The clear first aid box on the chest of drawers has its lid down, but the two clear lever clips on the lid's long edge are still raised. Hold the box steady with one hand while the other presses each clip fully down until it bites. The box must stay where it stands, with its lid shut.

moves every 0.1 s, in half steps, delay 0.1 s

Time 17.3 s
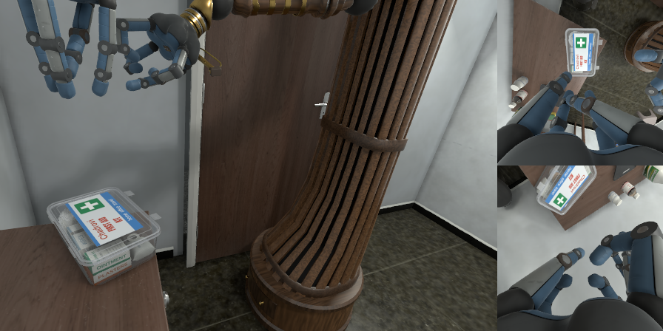C525 R437528396448566445455425452015t500500679i534500632m500534632r466500632e570462472 L427523364500600500496500600000t500474662i532495690m499465690r468496689e528457396

R500538503e487538499 L503536503e490526504
R500546503e486544500 L501544504e491532506
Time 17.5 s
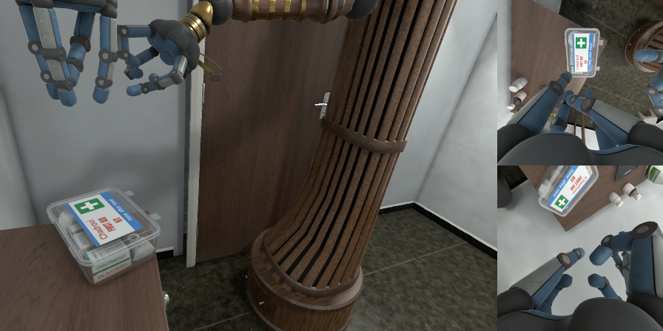C525 R437532396448566445455425452015t500500679i534500632m500534632r466500632e570465472 L428526364500600500496500600000t500474662i532495690m499465690r468496689e528460396

R501550504e487548501 L501550504e490536507
R501546504e487546501 L501546504e490534507
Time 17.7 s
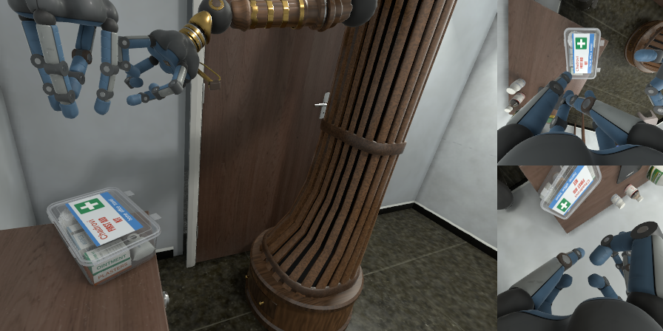C525 R437537396448566445455425452015t500500679i534500632m500534632r466500632e570470472 L427531364500600500496500600000t500474662i532495690m499465690r468496689e528465396

R501542504e489542500 L504540504e490532504
R501538504e487540499 L504538504e490530504
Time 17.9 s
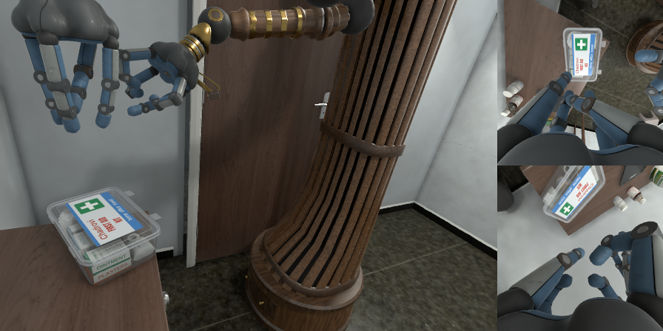C525 R437543396448566445455425452015t500500679i534500632m500534632r466500632e570475472 L427537364500600500496500600000t500474662i532495690m499465690r468496689e528470396

R501536504e489538497 L504536504e490530504
R501538504e489540497 L503536503e490530504
